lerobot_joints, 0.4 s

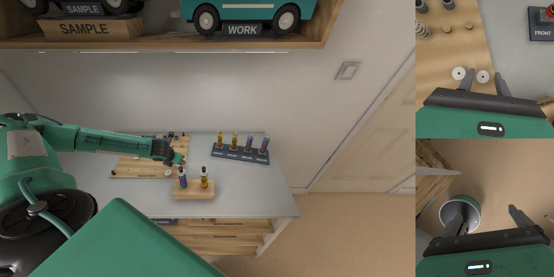R joints 12 78 -16 125 -102 93 -142, 413 -428 145, 0 0 -100, 0 -100 0, 110. L joints 70 81 -102 121 38 -49 -110, 498 439 43, 50 7 -87, 14 -99 1, 47. Torso joints 661. Base. Head 31 41. Camera 125 43 660, 64 38 -66, 51 -86 0
{"right_j1.pos": 11.6, "right_j2.pos": 77.6, "right_j3.pos": -16.2, "right_j4.pos": 125.2, "right_j5.pos": -102.3, "right_j6.pos": 93.5, "right_j7.pos": -142.2, "right_grip.pos": 100, "left_j1.pos": 69.8, "left_j2.pos": 81.4, "left_j3.pos": -102.0, "left_j4.pos": 120.6, "left_j5.pos": 38.2, "left_j6.pos": -49.4, "left_j7.pos": -109.8, "left_grip.pos": 43, "t1.pos": 661.3, "forward.pos": 0.0, "left.pos": 0.0, "turn_left.pos": 0.0, "pan.pos": 30.7, "tilt.pos": 41.4}

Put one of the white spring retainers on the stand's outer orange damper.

{"right_j1.pos": 11.6, "right_j2.pos": 77.7, "right_j3.pos": -16.2, "right_j4.pos": 125.3, "right_j5.pos": -102.3, "right_j6.pos": 93.4, "right_j7.pos": -142.2, "right_grip.pos": 100, "left_j1.pos": 68.0, "left_j2.pos": 80.2, "left_j3.pos": -102.6, "left_j4.pos": 119.2, "left_j5.pos": 35.8, "left_j6.pos": -48.0, "left_j7.pos": -107.9, "left_grip.pos": 43, "t1.pos": 661.4, "forward.pos": 0.0, "left.pos": -0.1, "turn_left.pos": 0.0, "pan.pos": 30.5, "tilt.pos": 41.4}
